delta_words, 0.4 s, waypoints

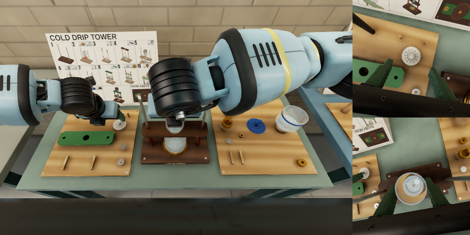R -4 361 263, -1 90 44, 100 0 1, 55. L -237 481 332, 1 94 34, 100 -1 0, 73. Base. Head 0 55. Camera 570, 0 82 57, 100 0 0

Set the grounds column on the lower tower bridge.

R down 10 tipaway 0 close 10 L right 0 B500500500
